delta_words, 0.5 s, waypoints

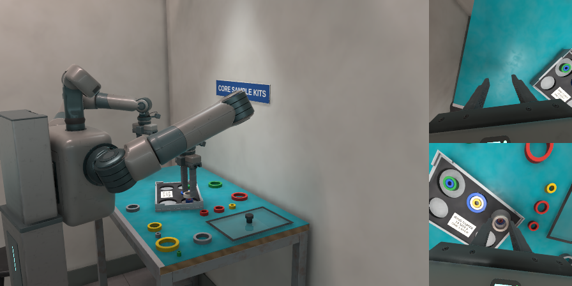R -112 552 1505, 1 100 0, 61 0 -79, 47. L -348 485 1846, 0 100 0, 84 0 -55, 64. Camera 612, 0 22 98, 100 1 0

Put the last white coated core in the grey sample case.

R down 15 tipaway 0 close 12 L right 0
